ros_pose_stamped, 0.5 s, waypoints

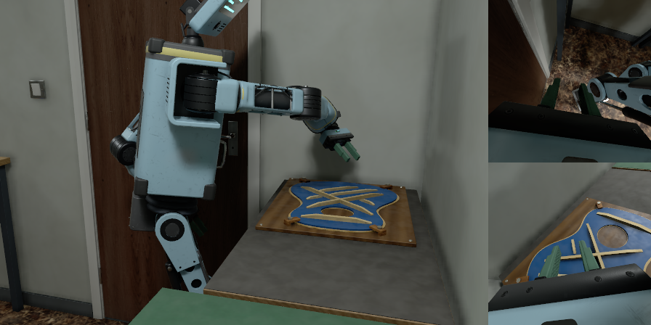R 543 -102 1012, 24 -80 -55, -96 -29 0, 36. L 73 281 628, 56 -32 -76, -50 -87 -1, 36. Base. Camera -171 -1460 1360, 23 94 -24, 97 -24 0
right_pose: {position: {x: 0.5433, y: -0.1017, z: 1.0122}, orientation: {x: 0.708, y: -0.523, z: 0.381, w: 0.282}}
right_gripper: {position: 0.0358}
left_pose: {position: {x: 0.0734, y: 0.2807, z: 0.6279}, orientation: {x: 0.907, y: -0.243, z: 0.334, w: 0.087}}
left_gripper: {position: 0.0361}
base: {forward: 0.0000, left: 0.0000, turn_left: 0.000}

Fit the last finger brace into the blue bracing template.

finished: true
